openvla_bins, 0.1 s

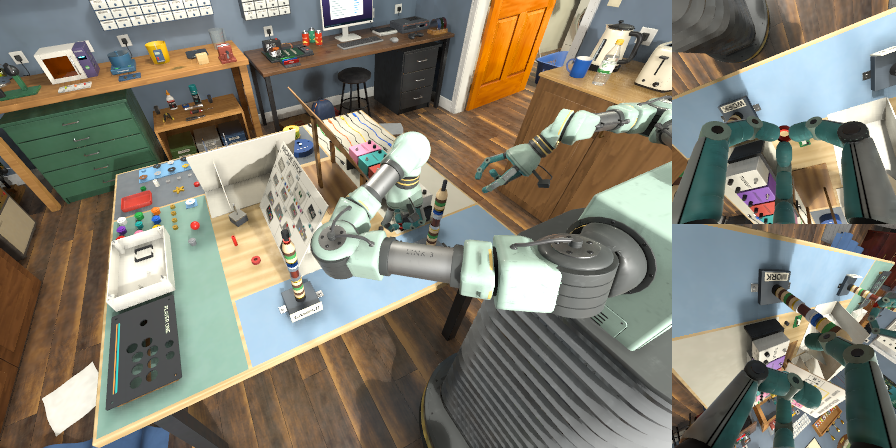R 451 -116 941, -62 56 55, -79 -44 -43, 50, tips 0 28 102, 31 17 147, -31 17 147. L 175 6 862, 5 71 70, -82 43 -39, 13, tips 0 15 132, 12 -7 132, -13 -7 132. Base. Camera 857, -5 -71 -70

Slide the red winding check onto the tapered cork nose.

128 128 128 128 128 128 89 128 128 128 128 128 128 128 128 128 139 113 123 129 138 138 0 128 128 128 128 128 128 128 128 128 128 128 128
